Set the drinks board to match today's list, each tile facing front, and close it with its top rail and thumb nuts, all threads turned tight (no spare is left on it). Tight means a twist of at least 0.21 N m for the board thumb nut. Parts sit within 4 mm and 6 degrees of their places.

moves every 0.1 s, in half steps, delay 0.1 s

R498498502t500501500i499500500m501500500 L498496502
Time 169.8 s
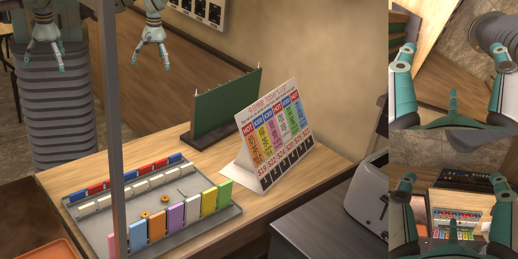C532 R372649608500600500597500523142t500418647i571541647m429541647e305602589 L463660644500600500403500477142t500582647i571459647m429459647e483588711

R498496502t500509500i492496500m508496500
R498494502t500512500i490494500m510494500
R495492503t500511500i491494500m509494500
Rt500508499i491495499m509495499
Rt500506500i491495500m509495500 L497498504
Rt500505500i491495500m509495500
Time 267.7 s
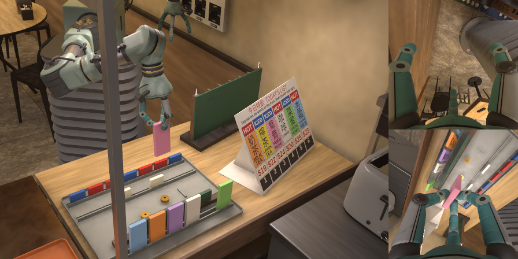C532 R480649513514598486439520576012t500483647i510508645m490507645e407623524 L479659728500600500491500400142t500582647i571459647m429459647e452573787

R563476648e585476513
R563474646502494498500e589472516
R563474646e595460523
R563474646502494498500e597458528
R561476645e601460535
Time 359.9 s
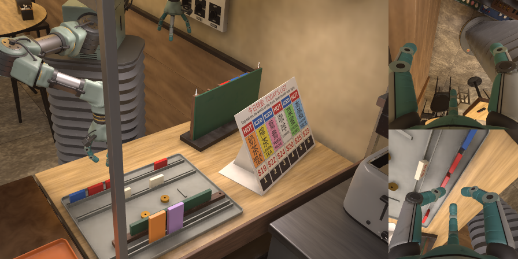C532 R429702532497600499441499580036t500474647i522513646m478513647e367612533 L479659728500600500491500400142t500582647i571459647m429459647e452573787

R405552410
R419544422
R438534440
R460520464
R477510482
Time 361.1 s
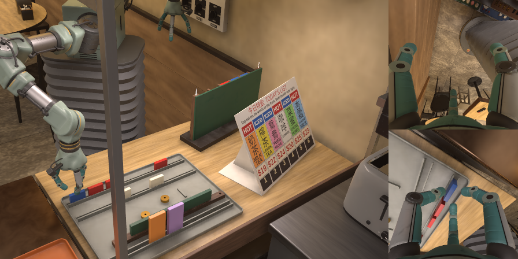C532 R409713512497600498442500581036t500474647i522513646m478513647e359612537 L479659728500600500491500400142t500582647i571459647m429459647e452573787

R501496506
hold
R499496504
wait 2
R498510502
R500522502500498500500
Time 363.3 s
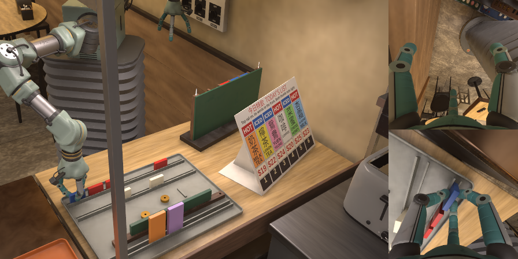C532 R410722513497600498441500581016t500484647i513509646m486509647e363616534 L479659728500600500491500400142t500582647i571459647m429459647e452573787

Rt500508497i496496498m505495497
Rt500507497i497495498m502495498
hold
hold
R500470502e486494508
R500442502i499495499
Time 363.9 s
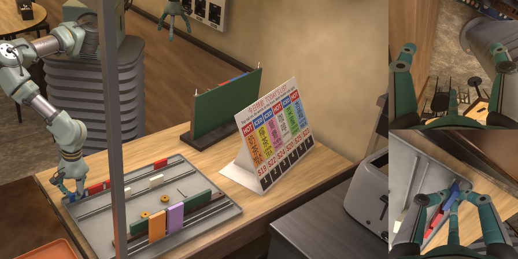C532 R410722513497600498441500581013t500484647i512508646m489508646e363616534 L479659728500600500491500400142t500582647i571459647m429459647e452573787

R503406507
R509382516
R525368531m500494499
R544368549502498500500e487452518
R563382568500496498500
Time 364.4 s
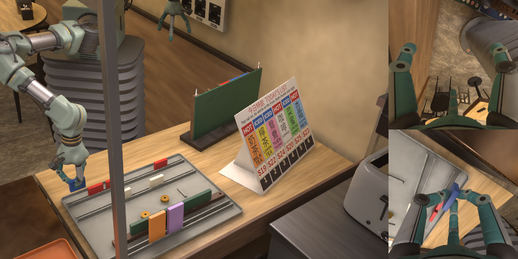C532 R411706514497600497441500581013t500484647i512508646m489508646e358609538 L479659728500600500491500400142t500582647i571459647m429459647e452573787

R578400585
R590418598500496498500
R597432605500496498500
R600440608501496496500
R600444610501496496500
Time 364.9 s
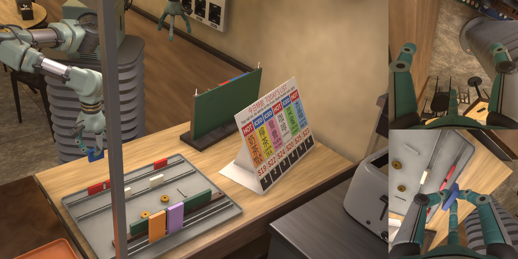C532 R426687529498600497439501579013t500484647i512508646m488507646e362604537 L479660728500600500491500400142t500582647i571459647m429459647e452573787

R600444610501494496500e598544451
R600444610501494496500
R602444610501494494500
R602444610501494494500
R602444610501494494500
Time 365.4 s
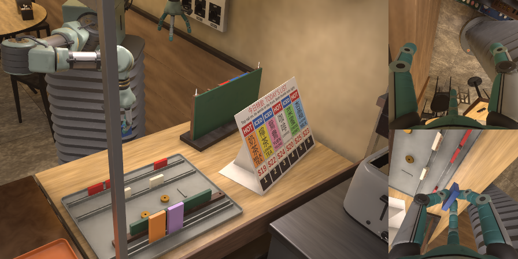C532 R446677550500600497436502577013t500484647i512508646m488507646e380611528 L479659728500600500491500400142t500582647i571459647m429459647e452573787

R602444610501494494500
R600446610501494496500
R600444612501496496500e724574531
R599444614501496496500e708526544
R601442614499494496500e691482557 Le500500498
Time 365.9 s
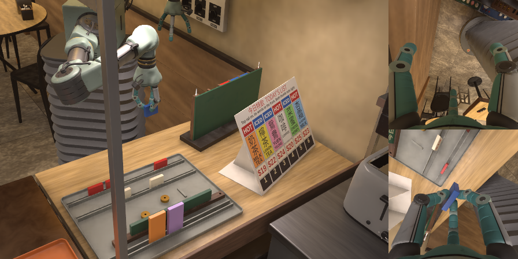C532 R467667569504600497433505574013t500484647i512508646m488507646e417630525 L479660728500600500491500400142t500582647i571459647m429459647e452573787

R601444614499494496500e671452566 Le500500498
R602448612499494496500e653438575
R602454612499494496500e638436580
R604462612499496496500e632452589
R606474613499496494500e625466598
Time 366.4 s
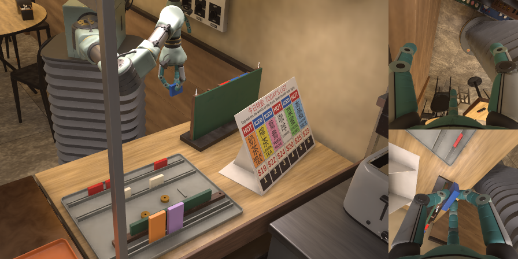C532 R487657591506600497431506572013t500484647i512508646m488507646e450624536 L479660729500600500491500400142t500582647i571459647m429459647e451573787

R607484615e614468602
R607496615501496496500e603476604
R606506613
R599518605501498496500
R588532595
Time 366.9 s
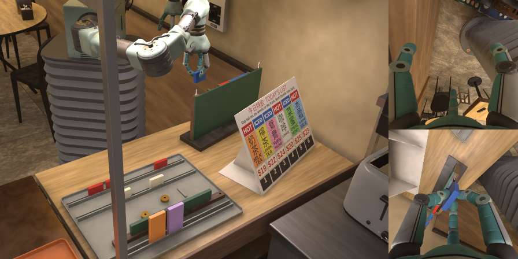C532 R509655612508600497429508570013t500484647i512508646m488507646e473617555 L479660729500600500491500400142t500582647i571459647m429459647e451573787

R562546570
R539552544500500498500
R517540519
hold
hold
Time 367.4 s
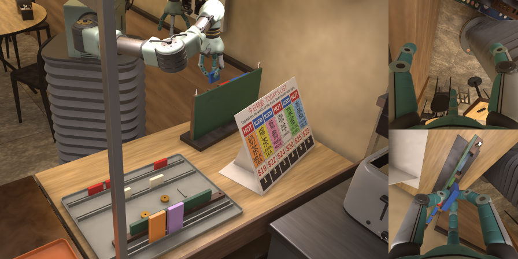C532 R522663625508600496429508570013t500484647i512508646m488507646e482621568 L479660729500600500491500400142t500582647i571459647m429459647e451573787

hold
hold
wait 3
R497500495
hold
hold
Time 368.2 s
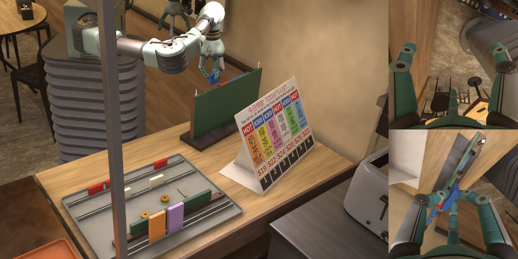C532 R522664625509600497429509570013t500484647i512508646m488507646e483622568 L479660729500600500491500400142t500582647i571459647m429459647e451573787

R496498497
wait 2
R496510497500498498500
R494522497500496498500
R493526493
R492518490500498498500
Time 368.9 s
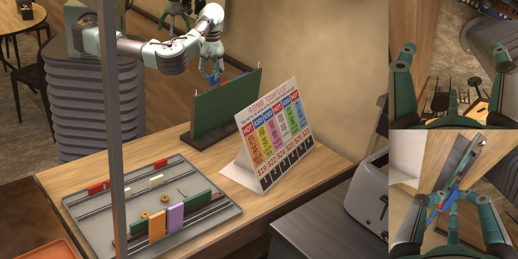C532 R522665625509600497429509569013t500484647i512508646m488507646e482623567 L479660729500600500491500400142t500582647i571459647m429459647e451573787

R494508489
R496502491
R499504494500500502500
R500510498497500504500
R504520501494500509500
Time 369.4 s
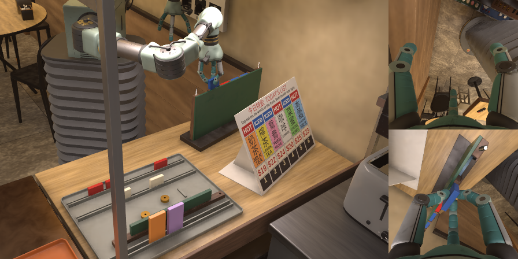C532 R521668623510599497428509569013t500484647i511508646m488507646e481625565 L479660729500600500491500400142t500582647i571459647m429459647e451573787

R504526503492500511500
R504522501494500509500t500509496i501495499m501496498
hold
hold
R496500499
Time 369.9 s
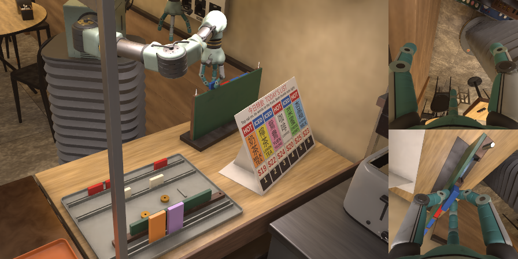C532 R522672624505600494428508569013t500484647i511508646m488507646e483626568 L479660729500600500491500400142t500582647i571459647m429459647e451573787

hold
hold
hold
Rt500506497i500497499m501497499
Rt500502499i500499500m500499500
Rt500499500i501500500m499500500
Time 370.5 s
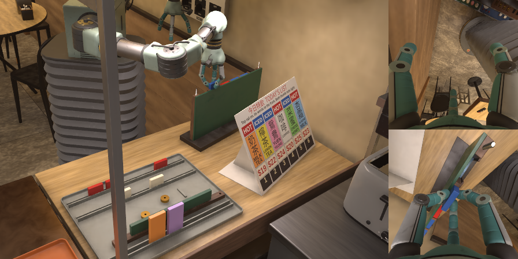C532 R522672624504600494428508569013t500484647i512508645m489507646e483626568 L479660729500600500491500400142t500582647i571459647m429459647e451573787

Rt500498500i502501500m498501500
Rt500497500i503502500m496501500
Rt500496500i505502500m495502500
Rt500496500i505502501m495502501
Rt500498499
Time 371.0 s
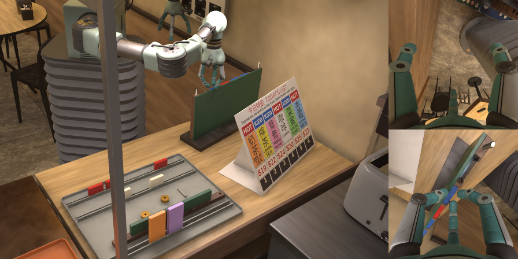C532 R522672624504600494428508569021t500479648i515510645m485509646e483626568 L479660729500600500491500400142t500582647i571459647m429459647e451573787

Ri503501501m497501501
hold
R498492498m498501500
R496472497
R491446492t500499500i502501500
R471432470
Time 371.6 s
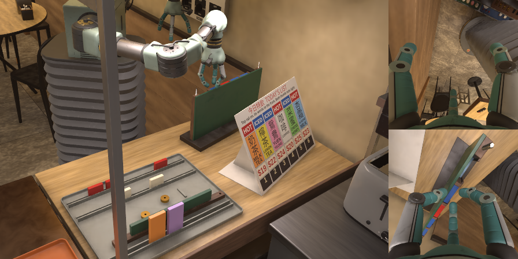C532 R522671624505600494428508569028t500478646i518511646m481511646e483625568 L479660729500600500491500400142t500582647i571459647m429459647e451573787

R445430443t500498500m499501500
R422442417500502502500t500499500
R407458398502504502500t500499500i501501500m498501500
R398476388t500499500
R395488385502506502500i502501500
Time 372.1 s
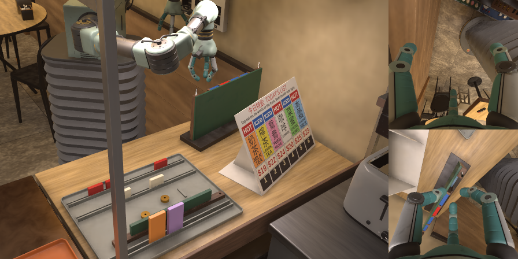C532 R511660612504600494428507569031t500476647i520512646m479512647e476618558 L479660729500600500491500400142t500582647i571459647m429459647e451573787

R395502385502506502500t500499500
R394512387502508502500t500498500m499501500
R396526390504508503500
R396538392504508503500i501500500m499501500
R399550394504508503500
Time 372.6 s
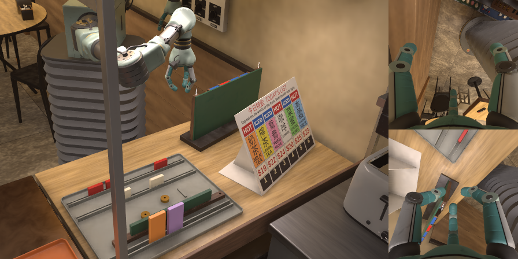C532 R491661590503600496431506573035t500474647i522513647m478513647e454620538 L479660729500600500491500400142t500582647i571459647m429459647e451573787

R403562397501508504500
R406572402502508502500
R410578404502508502500
R411582407502508502500
R411584407504508503500
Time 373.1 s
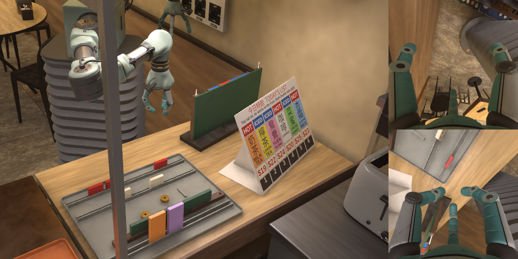C532 R473675571502600497435503576036t500474647i523513647m477513647e424626526 L479659728500600500491500400142t500582647i571459647m429459647e451573787

R411586409502508502500
R411586409502508502500
R411584409502508500500
R413584407502508500500
R413584407
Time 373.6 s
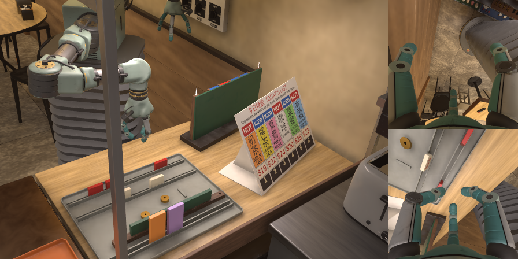C532 R456692553500600499439500579036t500474647i523513647m477513647e395624524 L479659728500600500491500400142t500582647i571459647m429459647e451573787

R413584409502504500500
R414582413
R421576419500502500500
R433564431
R448548448e470498509
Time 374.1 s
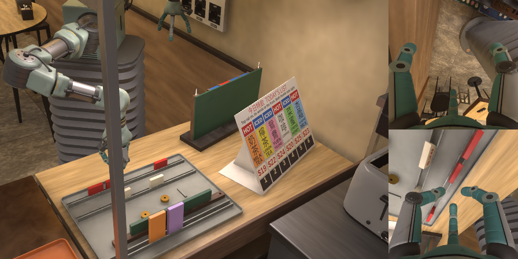C532 R442706538499600501441499581036t500474647i523513647m477513647e378619528 L479659728500600500491500400142t500582647i571459647m429459647e452573787

R465530467
hold
hold
hold
hold
